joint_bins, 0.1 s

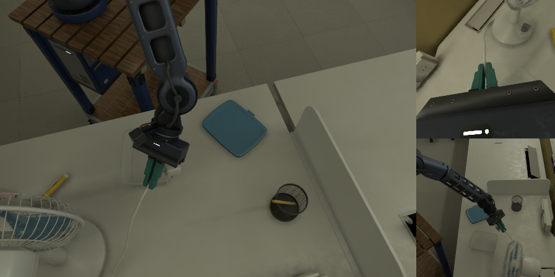R joints -78 38 -16 105 -65 33 -62, 594 568 191, 71 3 -71, 5 -100 0, 5. Camera 714 796 843, -39 -23 -89, -49 87 -1

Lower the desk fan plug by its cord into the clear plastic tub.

127 125 125 135 123 125 133 0
